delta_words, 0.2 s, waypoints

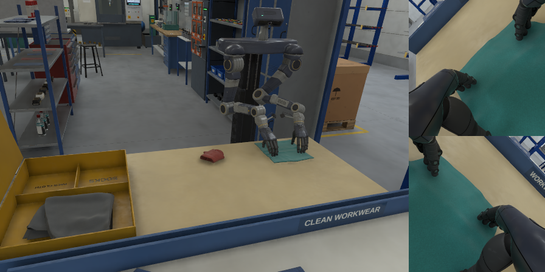R 418 792 1586, 3 100 1, 48 -1 -88, 96, tips 16 -8 123, 21 106 124, 4 106 126, -13 107 122, -28 103 103. L 590 791 1637, -3 100 -1, -9 1 100, 96, tips 15 11 123, 21 -106 124, 4 -107 125, -13 -107 122, -28 -102 103. Base. Camera 809, 2 41 91, 100 -4 0

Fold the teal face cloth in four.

R up 9 near 2 tipaway 0t499498500i500500500m500500500r500500500l500501499 L right 2 up 9 near 6 tipaway 0t500501499i500500500m500500500r500500500l500498498 B500500500
